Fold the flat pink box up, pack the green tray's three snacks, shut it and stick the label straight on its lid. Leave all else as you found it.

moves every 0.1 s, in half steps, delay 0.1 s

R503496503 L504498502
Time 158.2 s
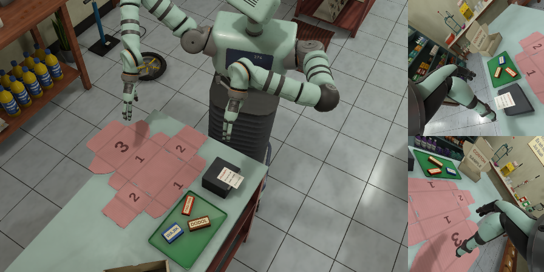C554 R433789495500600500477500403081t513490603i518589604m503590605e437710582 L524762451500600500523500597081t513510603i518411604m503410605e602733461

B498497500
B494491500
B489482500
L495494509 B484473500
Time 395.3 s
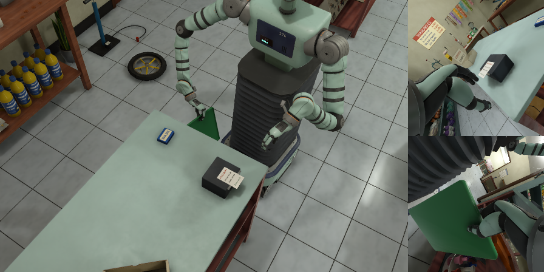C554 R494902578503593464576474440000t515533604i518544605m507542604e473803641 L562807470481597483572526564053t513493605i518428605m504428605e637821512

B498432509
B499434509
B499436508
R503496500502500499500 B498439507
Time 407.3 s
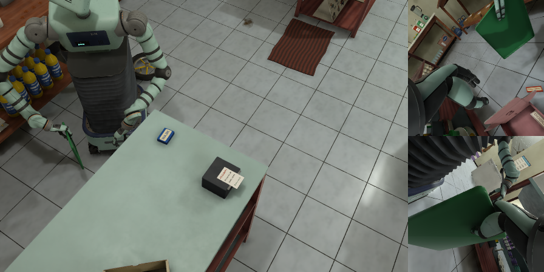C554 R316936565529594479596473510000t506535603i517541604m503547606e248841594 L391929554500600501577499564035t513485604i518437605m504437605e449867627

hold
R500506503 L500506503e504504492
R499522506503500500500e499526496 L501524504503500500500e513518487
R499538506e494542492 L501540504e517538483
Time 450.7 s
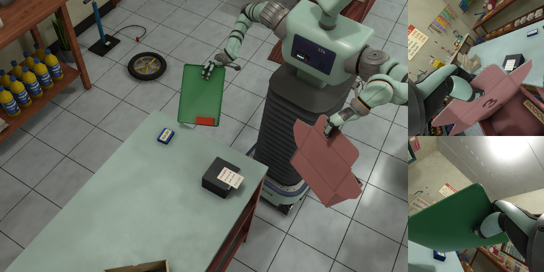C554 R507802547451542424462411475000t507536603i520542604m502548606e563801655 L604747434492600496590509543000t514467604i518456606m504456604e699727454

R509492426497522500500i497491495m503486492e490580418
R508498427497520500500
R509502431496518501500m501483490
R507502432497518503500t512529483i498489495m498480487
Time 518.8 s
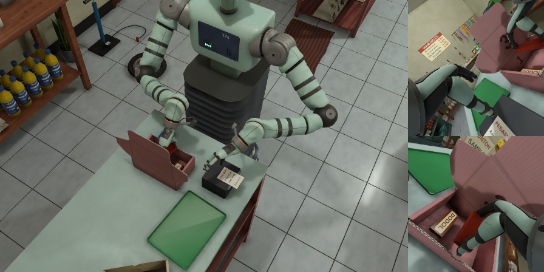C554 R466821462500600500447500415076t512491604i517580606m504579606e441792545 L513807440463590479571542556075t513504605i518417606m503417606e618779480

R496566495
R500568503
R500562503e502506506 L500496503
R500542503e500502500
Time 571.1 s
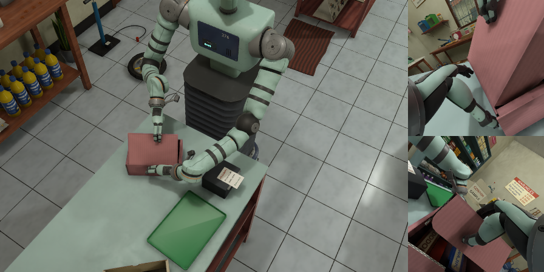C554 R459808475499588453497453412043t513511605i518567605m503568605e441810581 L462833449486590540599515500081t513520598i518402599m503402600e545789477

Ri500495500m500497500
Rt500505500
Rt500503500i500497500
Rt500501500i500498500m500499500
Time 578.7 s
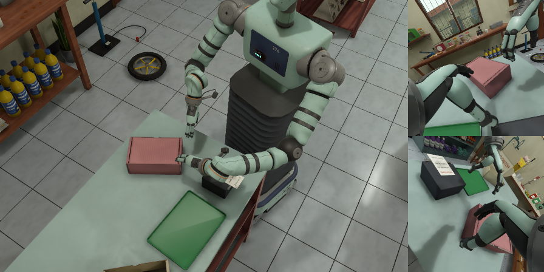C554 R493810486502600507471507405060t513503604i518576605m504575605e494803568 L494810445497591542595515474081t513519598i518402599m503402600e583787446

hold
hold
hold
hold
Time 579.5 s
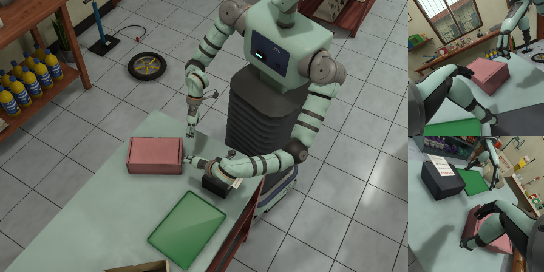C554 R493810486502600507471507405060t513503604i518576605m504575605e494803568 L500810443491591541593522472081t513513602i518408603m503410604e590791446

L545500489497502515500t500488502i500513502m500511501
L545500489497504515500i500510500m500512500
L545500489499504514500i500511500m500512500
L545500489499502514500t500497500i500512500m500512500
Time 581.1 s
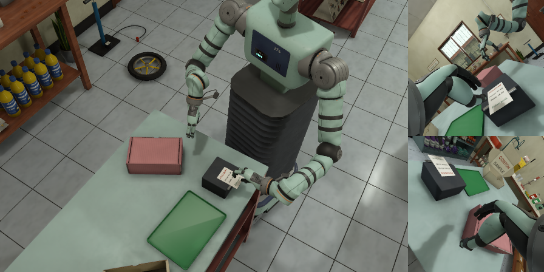C554 R493810486502600507471507405060t513503604i518576605m504575605e494803568 L539813431452581535571559462014t514474603i518448604m503445605e625803455

L545500489497502515500
L542500492497502513500
L525498495498502507500
L507498499
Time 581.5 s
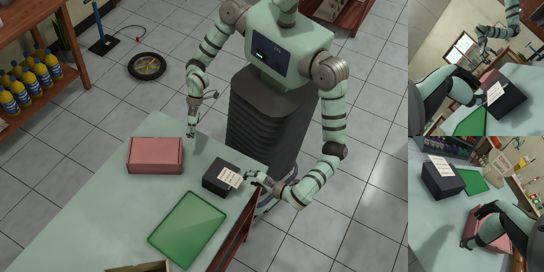C554 R493810486502600507471507405060t513503604i518576605m504575605e494803568 L548813428445577534565564460022t513478604i518444605m503443605e630804457

hold
hold
hold
hold
L498514504506500511500
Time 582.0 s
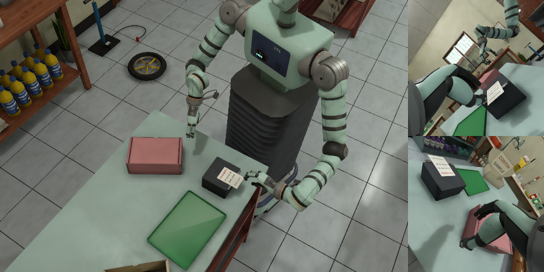C554 R493810486502600507471507405060t513503604i518576605m504575605e494803568 L547813428446577534565564459022t513478604i518444605m503443605e630804457

L497532505511500520500
L497538505512500521500
L497538505514500520500
L497536505514500520500
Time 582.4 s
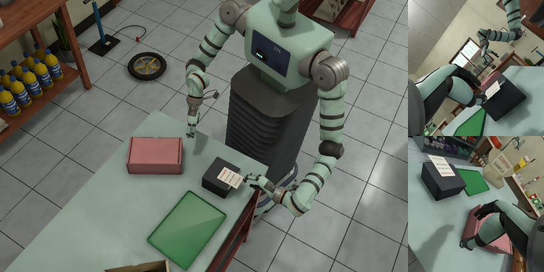C554 R493810486502600507471507405060t513503604i518576605m504575605e494803568 L546820429436565540555576465022t513478604i518444605m503443605e625807461

L495534507511498520500
L488520510507498512500
L481504515503500503500
L478496518
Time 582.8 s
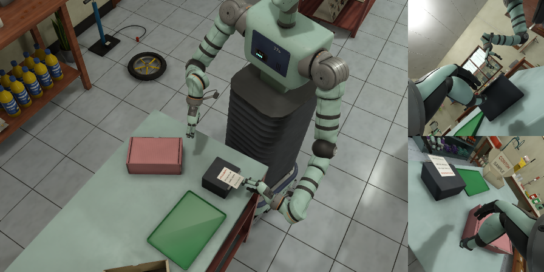C554 R493810486502600507471507405060t513503604i518576605m504575605e494803568 L544826430428554544546584472022t513478604i518444605m503443605e620809463

L479496515
L480496514
L483496514t500498500i500502500m500502500
L489498509t500496500i500504500m500505500
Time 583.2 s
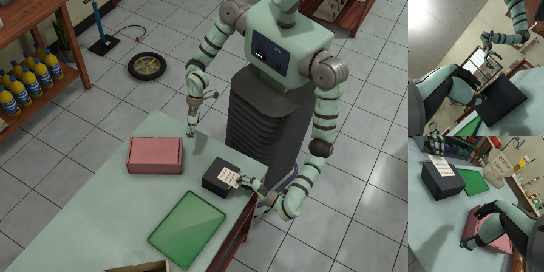C554 R493810486502600507471507405060t513503604i518576605m504575605e494803568 L539826433429554544546584471022t513478604i518444605m503443605e618809464

L495498507t500496500i500504500
Lt500496500i500504500m500505500
Lt500496500i500504500m500505500
L501496502t500496500i500504500m500505500
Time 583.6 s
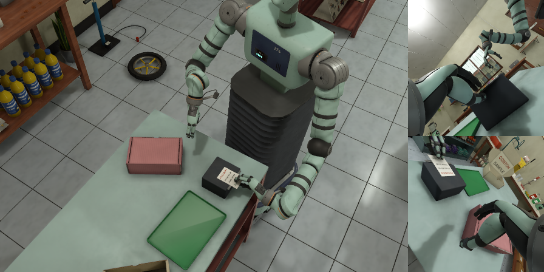C554 R493810486502600507471507405060t513503604i518576605m504575605e494803568 L538826434429554544546584472013t513474604i518448605m503449605e618810465

Lt500496500i500505500m500505500
Lt500496500i500505500m500505500
Lt499496500i500505500m500505500
Lt499496500i500505500m500504500
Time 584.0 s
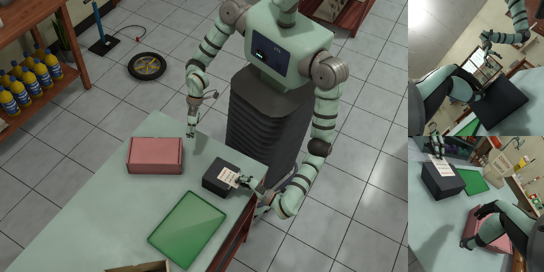C554 R493810486502600507471507405060t513503604i518576605m504575605e494803568 L538826434429554544546584472002t513469605i518454605m503455606e618810465

Lt500498499i500502499m500501499
Lt501492497i500505498m500503498
Lt502486495i499508496m501505497
Lt502485494i499509496m501506497
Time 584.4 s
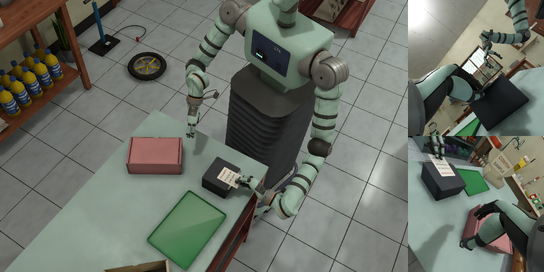C554 R493810486502600507471507405060t513503604i518576605m504575605e494803568 L538826434429554544546584472000t513467604i518456605m503455606e618810465

Li499510496m501508497
L500498503
L500490503m500508496
L501482504t501488495i499510495
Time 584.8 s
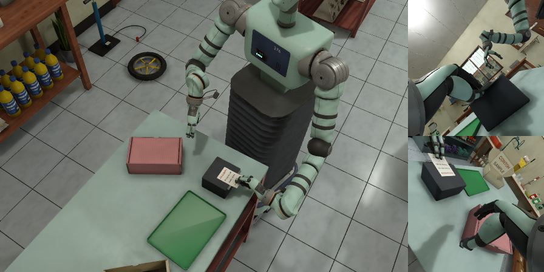C554 R493810486502600507471507405060t513503604i518576605m504575605e494803568 L538825434429554544546584472000t513466603i518456605m504456606e618810465

L503476503
L503472500
L503474500
L501470502
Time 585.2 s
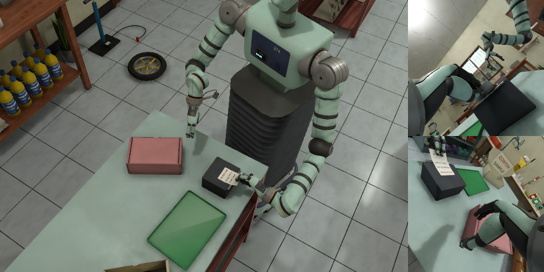C554 R493810486502600507471507405060t513503604i518576605m504575605e494803568 L538821434429555544547584471000t513465603i519457605m504457605e620809465

L500452503
L500434503e505498493
L500426503e504496492
L501428502
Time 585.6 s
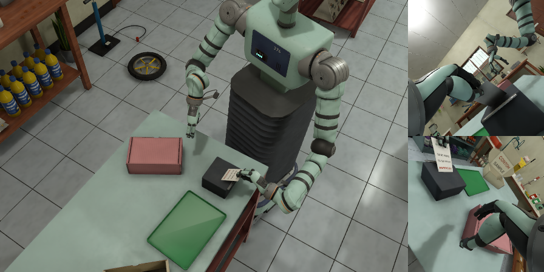C554 R493810486502600507471507405060t513503604i518576605m504575605e494803568 L538810434429555544547584471000t513465603i519457605m504457605e621809463

L501454502
hold
hold
L500498503
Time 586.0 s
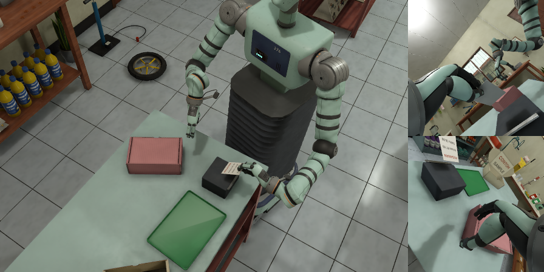C554 R493810486502600507471507405060t513503604i518576605m504575605e494803568 L538802434429555544547584471000t513465603i519457605m504457605e622808462

hold
B500498501
B501493503
B501488506
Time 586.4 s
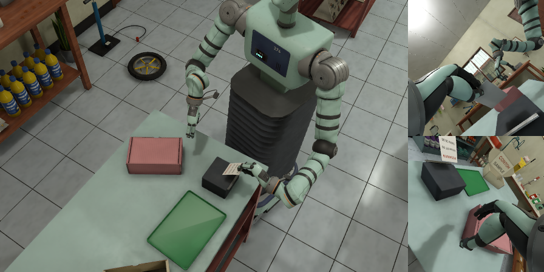C554 R493810486502600507471507404060t513503604i518576605m504575605e493803569 L538802434429554544546584472000t513465603i519457605m504457605e621808463

B501484508
B502479510
Lt503489496 B503474512
B503470514
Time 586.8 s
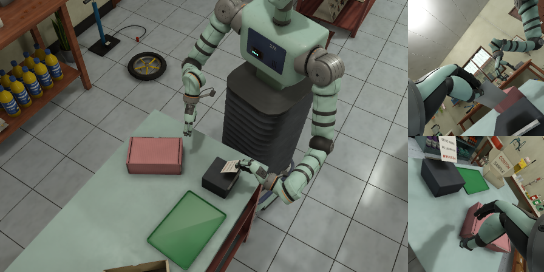C554 R489810490502600507474507404060t513503604i518576605m504575605e485803572 L535802439427554542547584473000t513465603i519457605m504457605e617808471

B504465516
B504461518
B505457520
B505454522
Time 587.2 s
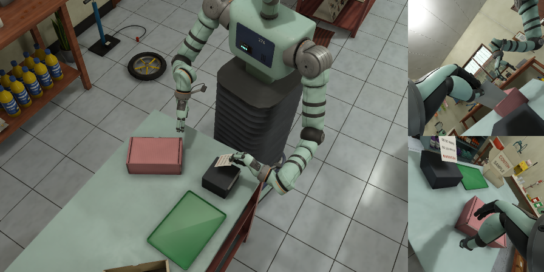C554 R480810495501600507479507402060t513503604i518576605m504575605e471803578 L528802447425554538549584475000t514465603i519457604m504457605e608808484

B505450524
B506447526
B507444527
B507440528
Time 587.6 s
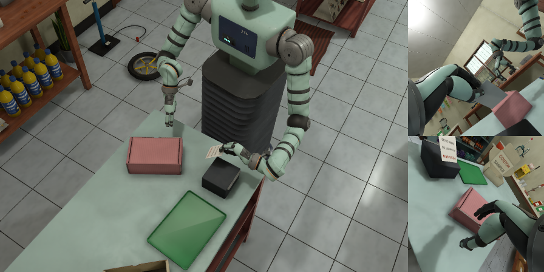C554 R467810502501600507487507401060t513503604i518576605m504575605e451803584 L519802458423554532550584479000t514465603i519457604m504457605e595808501

B507437529
B508436530
B508434531
B508431533
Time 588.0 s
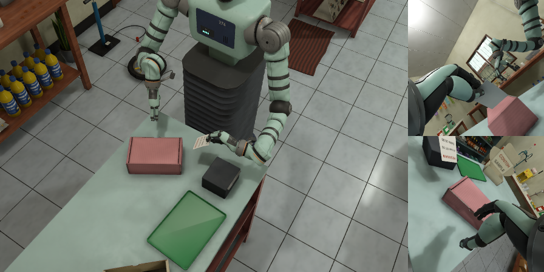C554 R449810510500600507496507400060t513503604i518576605m504575605e426803590 L505802471420555525552584484000t514465603i519457604m504457605e577808521

B508430533
B509429534
B509429534
B509427534
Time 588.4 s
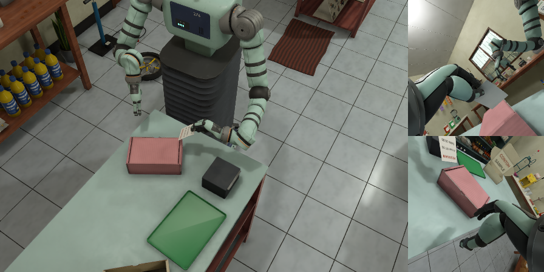C554 R429810516500600507506507400060t513503604i518576605m504575605e398803593 L489802483418554517553584489000t514465603i519457604m504457605e555808541

B509427534
B509428534
B508428534
B508429534
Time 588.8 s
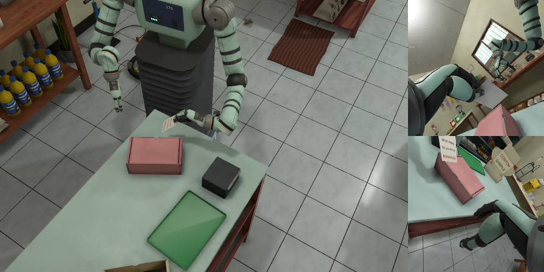C554 R408810521499600507517507402060t513503604i518576605m504575605e369803594 L471802494417555508554584495000t514465603i519457604m504457605e531808559

B509430534
B509431533
B508433532
B507435531
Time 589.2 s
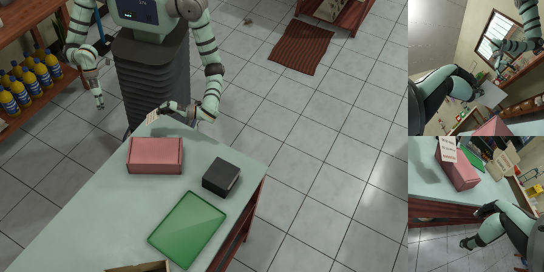C554 R388810523498600507527507404060t513503604i518576605m504575605e341803592 L453802503416555499555584501000t514465603i519457604m504457605e506808573

B507437529
B507439528
B507442528
B506446526
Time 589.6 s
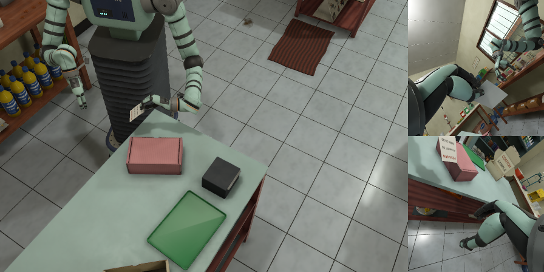C554 R369810523498600506535507407060t513503604i518576605m504575605e317803587 L436802509417555491554584506000t514465603i519457604m504457605e483808584

L501498502 B506449524
B506452523
B505456521
B504460519
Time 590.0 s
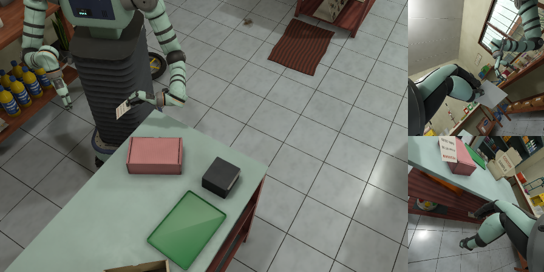C554 R354810522497600506542507410060t513503604i518576605m504575605e298803582 L422802513418555485554584510000t514465603i519457604m504457605e464808591

B504464517
B503468515
B503473513
B502478511
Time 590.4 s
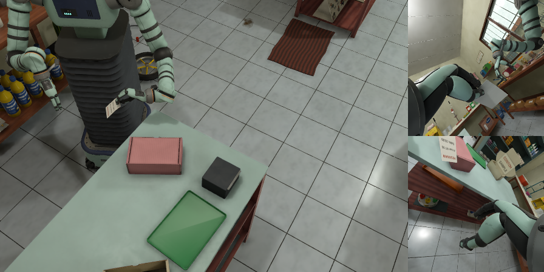C554 R343810520497600506547507412060t513503604i518576605m504575605e286803578 L411802515419555481553584513000t514465603i519457604m504457605e451808595

B502482508
B501486506
B501491504
hold
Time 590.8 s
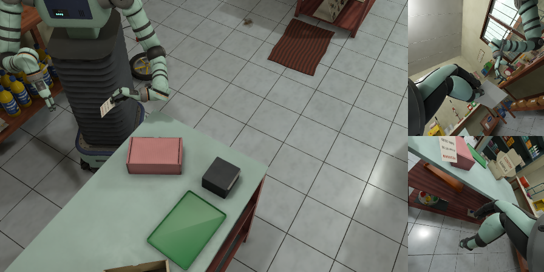C554 R339810519497600506549507413060t513503604i518576605m504575605e281803576 L408802516419555479553584514000t514465603i519457604m504457605e446808596

hold
hold
L521494485498484501500
L537490470498468501500
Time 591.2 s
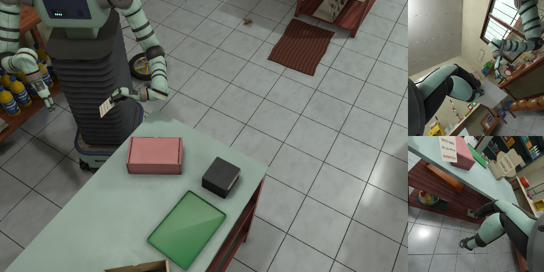C554 R340810519496600506549507413060t513503604i518576605m504575605e281803576 L410802514420554475552584516000t514465603i519457604m504457605e445808596

L542488466498462501500
L542490466497462500500
L542490466498462501500
L542490463498462501500
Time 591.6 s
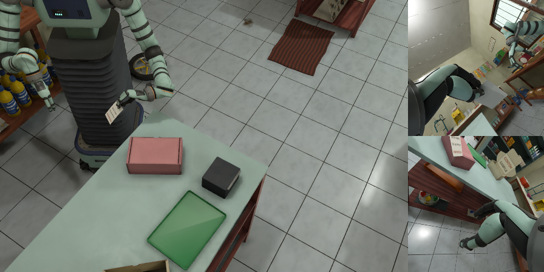C554 R339810519497600506549507413060t513503604i518576605m504575605e281803576 L419801506428553455546585528000t514465603i519457604m504457605e442810598

L542490463498462501500
L542490463498462501500
L542492463497462500500
L541496464499462498500
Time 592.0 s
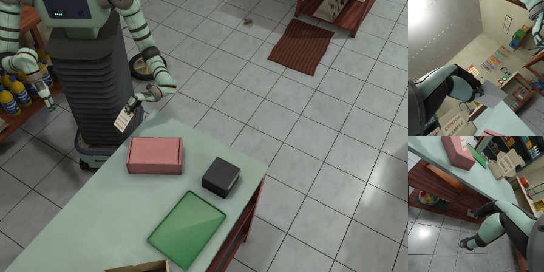C554 R339810519497600506549507413060t513503604i518576605m504575605e281803576 L429799497443552436535585539000t514465603i519457604m504457605e438812598

L541504464500460500500
L542506463498460501500
L541508462497462500500e487502493
L538510461497462500500e500498497
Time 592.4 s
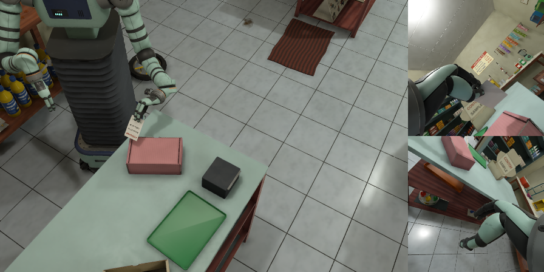C554 R339810519497600506549507413060t513503604i518576605m504575605e281803576 L441801487466551421521586547000t514465603i519457604m504457605e433812596

L539510463498462501500e495498491
L541510462498462501500e494498487
L541508462498460501500e500496484
L537506463499464498500e495494481
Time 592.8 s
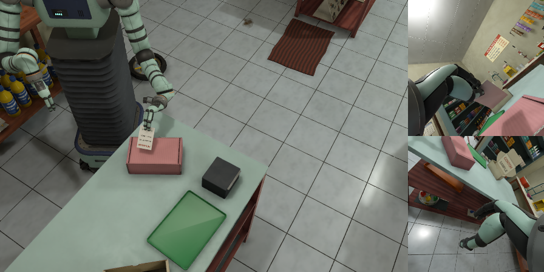C554 R339810519497600506549507413060t513503604i518576605m504575605e281803576 L450804479487550415507587550000t514465603i519457604m504457605e433812594

L521504478499478498500e492496483
hold
L498496501500498500500
hold
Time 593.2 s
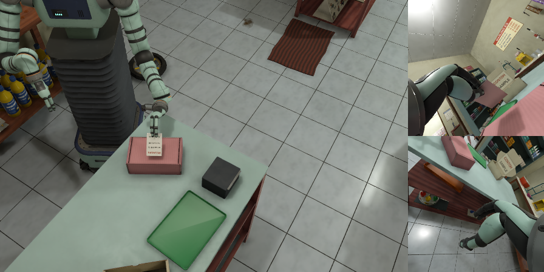C554 R339810519497600506549507413060t513503604i518576605m504575605e281803576 L454805474499550413501587550000t514465603i519457604m504457605e432811592

hold
hold
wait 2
L498494501
hold
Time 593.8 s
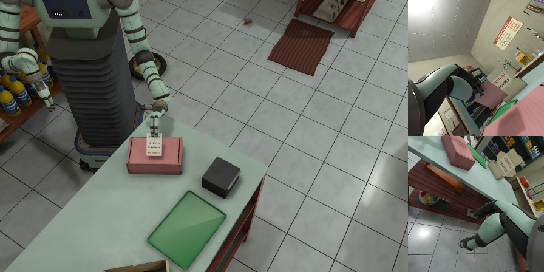C554 R339810519497600506549507413060t513503604i518576605m504575605e281803576 L454805474499550413501587550000t514465603i519457604m504457605e432811592

hold
hold
L494516502i498509496m500507496e498500501
L490534500500502500500e497502503
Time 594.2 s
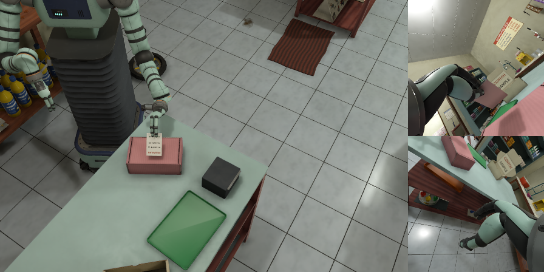C554 R339810519497600506549507413060t513503604i518576605m504575605e281803576 L454806474499550413501587550000t514465603i518457604m504457605e432811592

L493530501e493502498
L497520503e489500496
L498514507e489500499
L499514511e490504503
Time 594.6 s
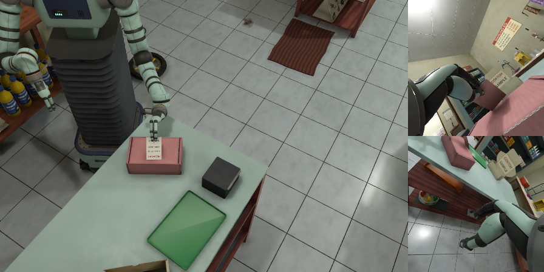C554 R339810519497600506549507413060t513503604i518576605m504575605e281803576 L453812474498550413501587550000t514465603i517457605m503458604e430812592

L500516513
L499514511
L498514510
L498516510
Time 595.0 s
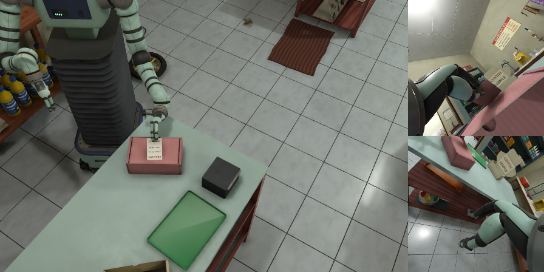C554 R339810519497600506549507413060t513503604i518576605m504575605e281803576 L453816477498550413501587550000t514465603i517457605m503458604e428813593

L499516508
L499514508
hold
L498500504
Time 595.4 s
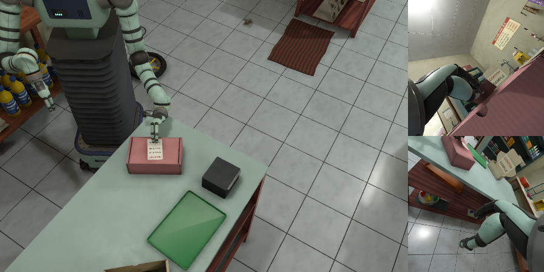C554 R339810519497600506549507413060t513503604i518576605m504575605e281803576 L453820478498550413501587550000t514465603i517457605m503458604e426813593

hold
Lt501489496m501505497
L501496502500502500500
L508496501500512500500
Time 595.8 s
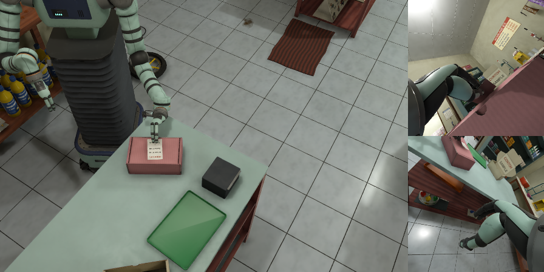C554 R339810519497600506549507413060t513503604i518576605m504575605e281803576 L453820478497550413502587550000t514465603i517457605m504458604e426813593

L516496500500520500500
L513496503500514500500
L505496503500506500500
hold
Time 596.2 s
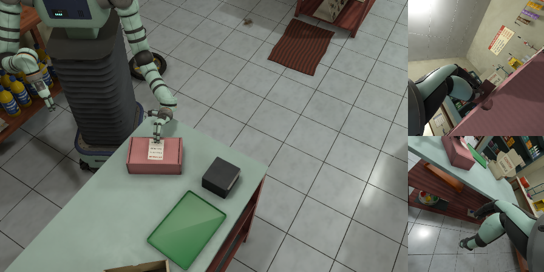C554 R339810519497600506549507413060t513503604i518576605m504575605e281803576 L455820478489550414506587550000t514465603i517457605m504458604e432811592

hold
hold
L498496501
L499494498504500499500t500494498i500505498m500502499
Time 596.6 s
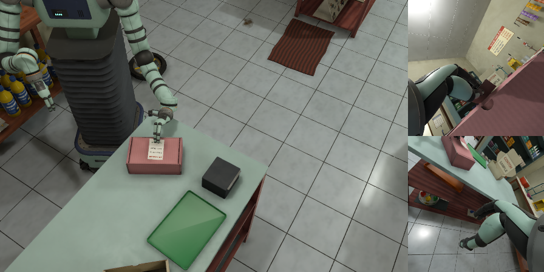C554 R339810519497600506549507413060t513503604i518576605m504575605e281803576 L455820478488550414507587550000t514465603i517457605m504458604e432811592

L499490496512500498500t500501500i500501500m500501500
L498488494517500499500i500499500m500499500
L497488493517500499500t500502500i500498500m500498500
L497490493520500496500t500502500i500497500m500497500
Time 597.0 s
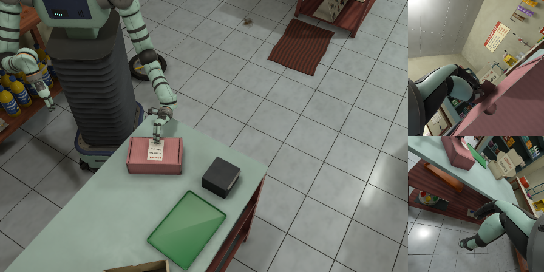C554 R339810519497600506549507413060t513503604i518576605m504575605e281803576 L455819476489559420507580559000t514467604i517455605m504457604e439810593

L497492493527500496500t500503500i500497500m500497500
L497494493530500496500t500510500i500491500m500489500
L497494493530502496500t500516500i500488500m500487500e533474481
L497494493533500496500t499516500
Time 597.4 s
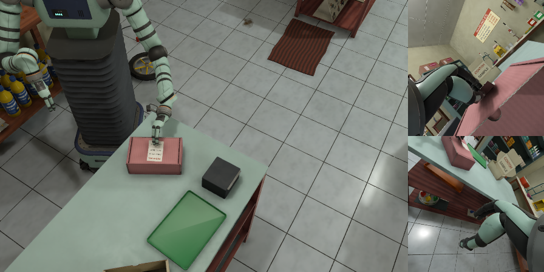C554 R339810519497600506549507413060t513503604i518576605m504575605e281803576 L454819474492578438511563577020t514478604i517445605m504446604e450804592

L497494493535500495500t499513500m500494501
L497496493533500496500t499509500
L498498494533500496500t499505500i501499500
L499500496533500496500t499501500m499499500
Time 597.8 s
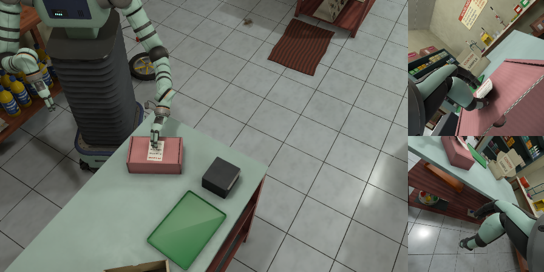C554 R339810519497600506549507413060t513503604i518576605m504575605e281803576 L454820473494590457512544589034t513488604i517442605m504442605e451800584

L499500496533500496500t500499500
L499500496532500495500t500497501
L496500495533500494500t500496501
L496500495533500496500t500496500
